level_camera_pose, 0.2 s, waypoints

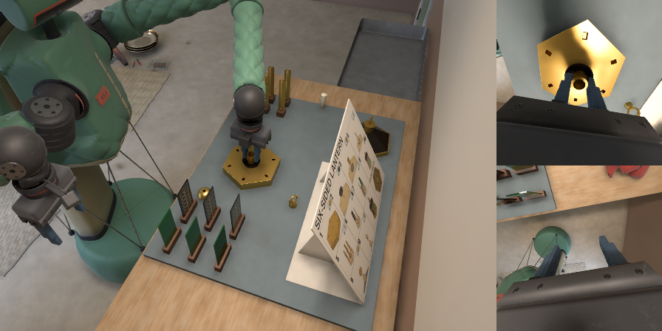R -393 644 422, 0 100 0, -30 0 -96, 72. L -20 845 782, -1 100 0, 90 1 -44, 28. Base. Camera 918, -3 75 66, 100 3 0
R402661356500600500470500404072 L495711446499600500590501456028 B500500500

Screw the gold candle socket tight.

L495711445499600500561500421000
